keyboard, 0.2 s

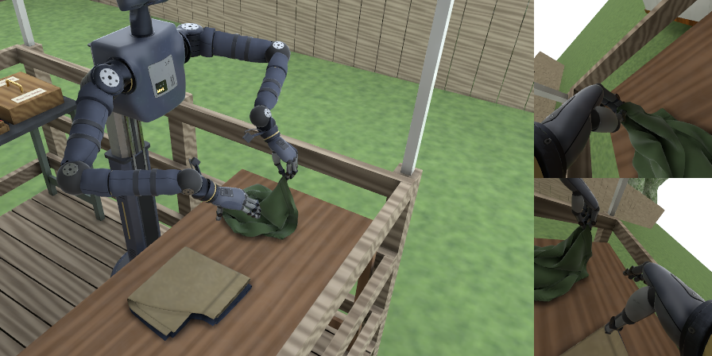R -75 977 1156, 14 97 19, 97 -17 15, 96, tips 15 -12 123, 21 105 124, 3 106 125, -12 107 122, -28 103 103. L 71 996 1378, 1 100 0, -83 0 56, 0, tips 15 -55 118, 21 -61 126, 3 -59 127, -13 -51 121, -28 -53 110. Base. Camera 1224, 1 59 81, 100 -2 0

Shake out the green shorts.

R> d1 f2 L> d3 f8 s1
